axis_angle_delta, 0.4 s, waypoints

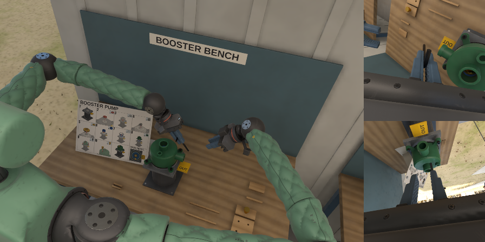R 633 -389 1108, 1 70 -71, -100 1 0, 24. L 615 -262 1093, 2 -56 -83, -12 82 -56, 6. Base. Camera -151 -510 1997, 68 22 -70, 34 -94 4

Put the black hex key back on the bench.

right position: 0.1 5.6 -0.7; rotation: 0.80 -0.54 -0.26 0.1
left position: 1.7 -0.7 0.2; rotation: -0.77 -0.40 -0.49 15.8; gripper: 0.0
base: 0.0 0.0 0.0
